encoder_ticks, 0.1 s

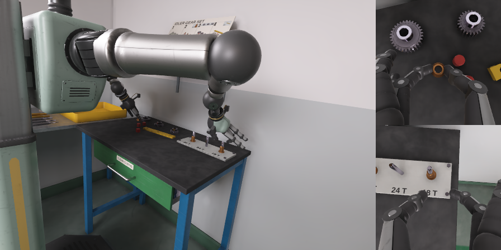R joints 110 82 -120 124 -47 -24 -156, 546 -376 887, 61 5 -79, 14 -99 4, 38, tips 0 -29 145, 23 100 132, 0 27 146, -23 102 129. L joints 104 65 -125 118 -35 -25 -158, 583 284 840, 58 -14 -80, -31 -95 -6, 15, tips 0 17 145, 23 -77 145, 0 -16 146, -23 -80 145. Torso joints 664. Base. Camera -204 -759 1153, 76 59 -25, 63 -77 11
3302,2986,679,3459,1510,1775,270,38,0,-29,145,23,100,132,0,27,146,-23,102,129,3229,2787,626,3391,1650,1758,251,15,0,17,145,23,-77,145,0,-16,146,-23,-80,145,664,0,0,2048

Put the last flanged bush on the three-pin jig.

3300,2985,678,3457,1513,1774,269,39,0,-29,145,23,103,128,0,27,146,-23,102,130,3250,2762,619,3411,1633,1752,285,0,0,11,143,23,-78,145,0,-6,143,-23,-79,145,665,0,0,2048
